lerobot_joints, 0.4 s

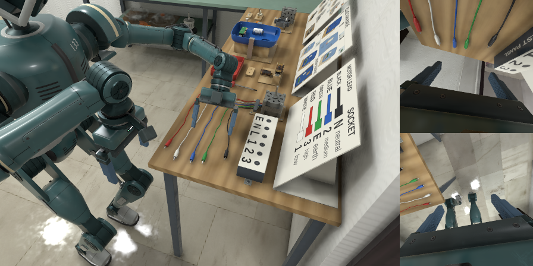R joints 107 37 -86 106 -73 100 -109, 412 -128 242, 0 0 -100, 0 -100 0, 110. L joints 60 55 -58 97 105 -69 131, 492 173 115, 10 -67 -74, 99 15 -1, 110. Torso joints 344. Base. Camera 725 -427 730, -29 64 -71, 90 43 1
{"right_j1.pos": 106.6, "right_j2.pos": 37.2, "right_j3.pos": -86.0, "right_j4.pos": 106.4, "right_j5.pos": -73.1, "right_j6.pos": 99.6, "right_j7.pos": -108.9, "right_grip.pos": 100, "left_j1.pos": 59.9, "left_j2.pos": 55.1, "left_j3.pos": -58.3, "left_j4.pos": 97.4, "left_j5.pos": 105.2, "left_j6.pos": -68.6, "left_j7.pos": 131.5, "left_grip.pos": 100, "t1.pos": 344.0, "forward.pos": 0.0, "left.pos": 0.0, "turn_left.pos": 0.0}

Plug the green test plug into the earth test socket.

{"right_j1.pos": 106.6, "right_j2.pos": 37.2, "right_j3.pos": -85.9, "right_j4.pos": 106.3, "right_j5.pos": -73.1, "right_j6.pos": 99.6, "right_j7.pos": -109.0, "right_grip.pos": 100, "left_j1.pos": 59.2, "left_j2.pos": 54.7, "left_j3.pos": -58.6, "left_j4.pos": 97.6, "left_j5.pos": 104.5, "left_j6.pos": -67.7, "left_j7.pos": 131.6, "left_grip.pos": 64, "t1.pos": 344.1, "forward.pos": 0.0, "left.pos": 0.0, "turn_left.pos": 0.0}
